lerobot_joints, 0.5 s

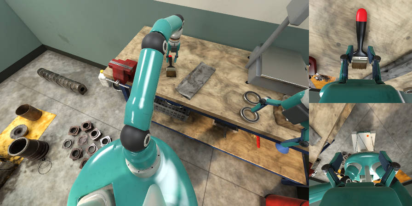R joints -43 37 63 -14 94 44, 435 55 263, 0 0 -100, 0 -100 0, 96. L joints 46 39 53 -14 74 24, 428 640 43, 0 0 -100, 92 -38 0, 40. Torso joints 535. Camera 85 63 595, 18 47 -86, 93 -36 0
{"right_j1.pos": -43.4, "right_j2.pos": 36.5, "right_j3.pos": 63.0, "right_j4.pos": -14.4, "right_j5.pos": 94.4, "right_j6.pos": 44.0, "right_grip.pos": 100, "left_j1.pos": 45.6, "left_j2.pos": 38.7, "left_j3.pos": 52.7, "left_j4.pos": -14.3, "left_j5.pos": 74.3, "left_j6.pos": 24.2, "left_grip.pos": 42, "t1.pos": 535.1}

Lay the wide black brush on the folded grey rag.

{"right_j1.pos": -43.3, "right_j2.pos": 36.6, "right_j3.pos": 62.9, "right_j4.pos": -14.4, "right_j5.pos": 94.4, "right_j6.pos": 44.0, "right_grip.pos": 100, "left_j1.pos": 46.4, "left_j2.pos": 40.2, "left_j3.pos": 55.0, "left_j4.pos": -14.4, "left_j5.pos": 70.5, "left_j6.pos": 24.8, "left_grip.pos": 42, "t1.pos": 535.1}
